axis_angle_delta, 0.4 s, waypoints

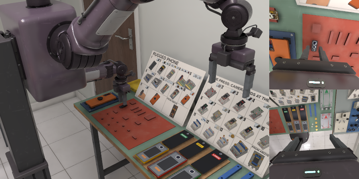R 425 -446 453, 0 0 -100, 0 -100 0, 110. L 489 291 42, 0 0 -100, 2 -100 0, 32. Base. Camera -194 -896 838, 48 74 -47, 82 -57 -6

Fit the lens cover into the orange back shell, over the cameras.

right position: 0.0 0.0 0.0; rotation: -0.56 0.83 0.02 0.1
left position: 0.0 -0.1 -1.9; rotation: -0.18 -0.14 -0.97 1.5
base: 0.0 0.0 0.0
